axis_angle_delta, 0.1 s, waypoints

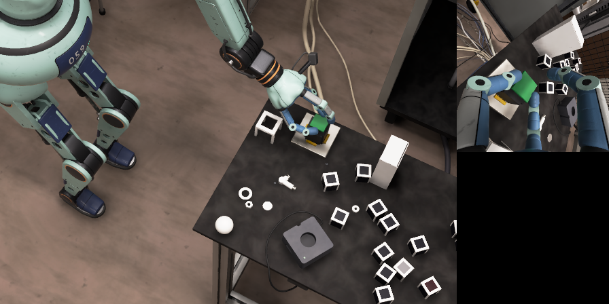R 665 84 87, 84 -2 -55, 22 -91 36, 41, tips 0 -27 146, 28 16 147, -22 15 147. Base. Camera 836 -765 1594, -19 40 -90, 89 46 2

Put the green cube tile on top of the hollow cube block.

position: 0.1 0.0 0.0; gripper: 2.7; thumb: 0.0 0.6 -0.2; index: 0.0 0.0 0.0; middle: 0.5 -0.9 -0.3
base: 0.0 0.0 0.0
